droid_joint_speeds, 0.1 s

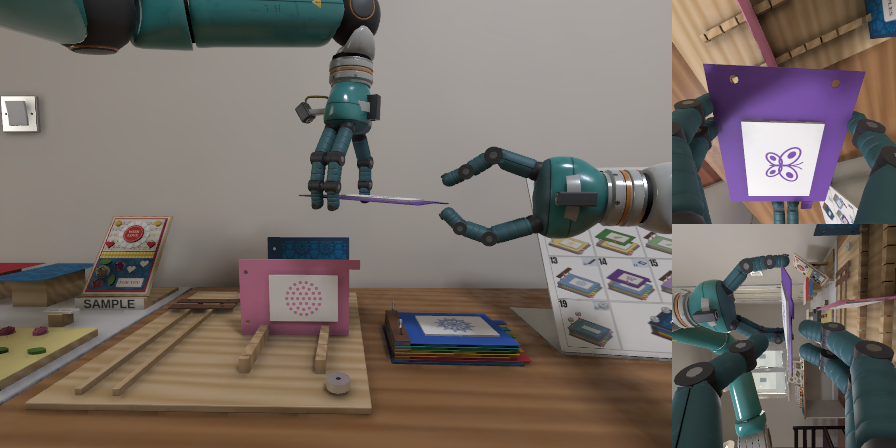R joints 89 7 -9 41 107 -78 99, 594 172 214, -21 98 1, 3 1 -100, 26, tips 0 -22 146, 12 21 147, -12 21 147. L joints 117 76 -76 86 -81 98 45, 565 313 218, 4 6 -100, 99 13 5, 109, tips 0 63 146, 12 -63 147, -12 -63 148. Torso joints 400. Base. Head 36 4. Camera 173 53 213, 81 58 -8, 58 -81 0

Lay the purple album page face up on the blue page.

[-0.07, 0.11, 0.11, 0.01, 0.02, -0.18, -0.65, 0.79, 0.000, 0.000, 0.000, 0.000, 0.000, 0.000, 0.000, 0.000, 0.000, 0.20, -0.19, 0.06, -0.58, 0.00, 0.23, -0.07, 0.25, 0.000, 0.000, 0.000, 0.000, 0.000, 0.000, 0.000, 0.000, 0.000, 0.000, 0.000, 0.000, 0.00, 0.00, 0.00]
